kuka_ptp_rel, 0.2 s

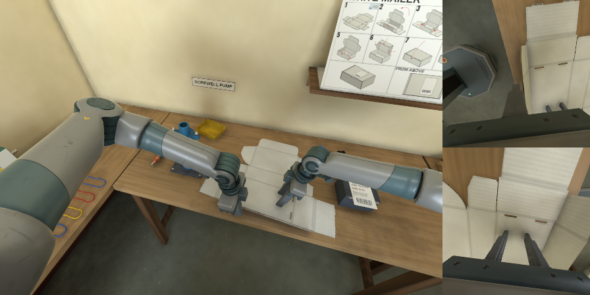R joints 66 39 -94 97 73 -62 -20, 587 -165 17, 4 21 -98, -98 18 0, 45. L joints 80 21 -112 112 67 -60 -5, 482 -1 55, 4 -19 -98, 97 -21 8, 0. Torso joints 781. Base. Camera 133 11 729, 70 10 -71, 15 -99 0

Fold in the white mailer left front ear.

R: GRIP(46.0)
L: PTP_REL {A1 -1.59, A2 3.70, A3 -2.08, A4 3.01, A5 -11.22, A6 -0.98, A7 4.32}
L: GRIP(0.2)
